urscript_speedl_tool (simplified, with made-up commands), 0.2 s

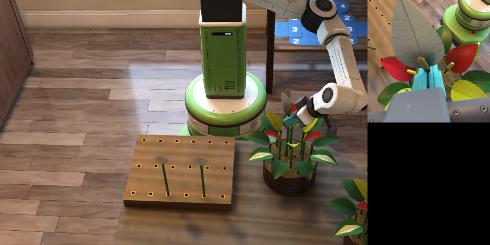R 236 1315 1298, -52 77 38, 60 0 80, 6. Base. Camera 2351, -6 71 71, 100 8 0

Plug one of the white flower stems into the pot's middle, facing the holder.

speedl(in_tool([-0.016, 0.001, 0.018, 0.00, 0.00, 0.00]), a=5)
rq_move(255)
set_base([0.000, 0.000, 0.00])
